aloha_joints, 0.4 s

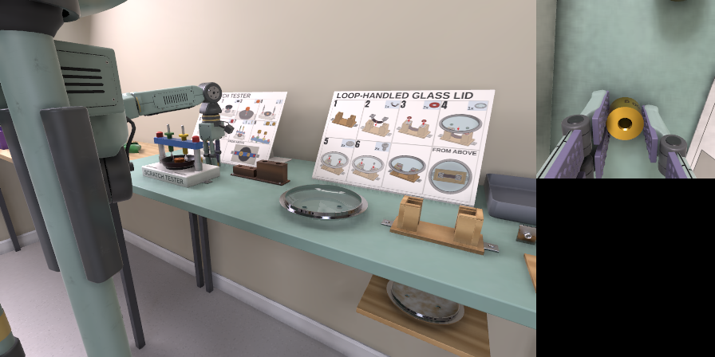R joints -55 100 84 85 80 96 63, 782 110 21, 1 0 -100, 100 -7 1, 27. Torso joints 614. Base. Camera -67 -413 274, 89 33 -31, 34 -94 -2
[-0.957, 1.749, 1.468, 1.489, 1.400, 1.679, 1.092, 0.22, 0.614, 0.000, 0.000, 0.000]

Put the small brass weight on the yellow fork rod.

[-0.962, 1.786, 1.436, 1.477, 1.365, 1.715, 1.089, 0.15, 0.614, 0.000, 0.000, 0.000]
